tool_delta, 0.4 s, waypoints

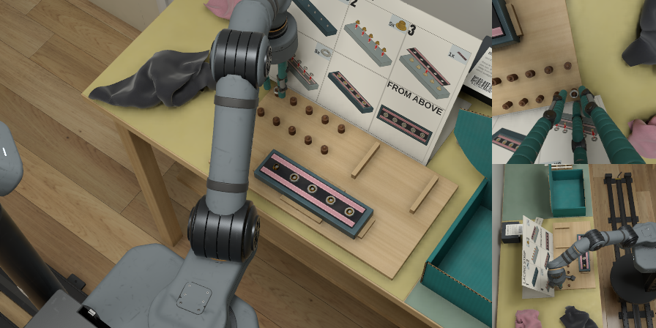R -53 1463 1037, 1 100 0, -99 1 12, 30. Camera 2362, -7 86 50, 100 8 0

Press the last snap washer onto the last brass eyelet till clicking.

R499500509500500501496
